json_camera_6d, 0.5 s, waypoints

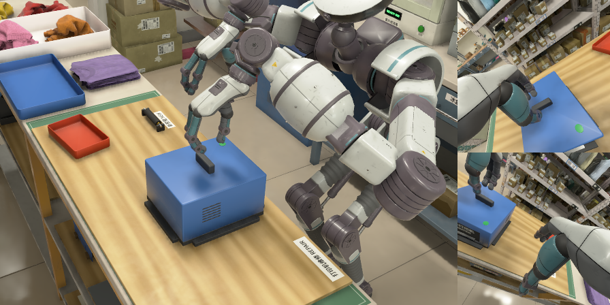R -44 -196 1575, -4 82 57, -88 24 -40, 119, tips 21 -14 152, 30 130 154, 6 130 155. L -46 -31 1344, -3 82 57, 85 -28 45, 39, tips 22 -28 153, 30 -87 155, 6 -87 154. Base. Camera 1815, 3 -82 -57
{"right": {"position": [-0.044, -0.196, 1.575], "rotation": [0.469, 0.519, -0.715, -0.883, 0.243, -0.402], "gripper": 0.119, "thumb": [0.021, -0.014, 0.152], "index": [0.030, 0.130, 0.154], "middle": [0.006, 0.130, 0.155]}, "left": {"position": [-0.046, -0.031, 1.344], "rotation": [-0.530, -0.495, 0.689, 0.848, -0.284, 0.448], "gripper": 0.039, "thumb": [0.022, -0.028, 0.153], "index": [0.030, -0.087, 0.155], "middle": [0.006, -0.087, 0.154]}, "base": [0.000, 0.000, 0.000]}

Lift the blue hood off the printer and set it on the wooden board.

{"right": {"position": [-0.044, -0.196, 1.575], "rotation": [0.469, 0.518, -0.715, -0.883, 0.243, -0.403], "gripper": 0.119, "thumb": [0.021, -0.014, 0.152], "index": [0.030, 0.130, 0.154], "middle": [0.006, 0.130, 0.155]}, "left": {"position": [-0.053, -0.014, 1.356], "rotation": [-0.529, -0.498, 0.687, 0.848, -0.279, 0.451], "gripper": 0.039, "thumb": [0.022, -0.029, 0.153], "index": [0.030, -0.088, 0.155], "middle": [0.006, -0.088, 0.154]}, "base": [0.000, 0.000, 0.000]}
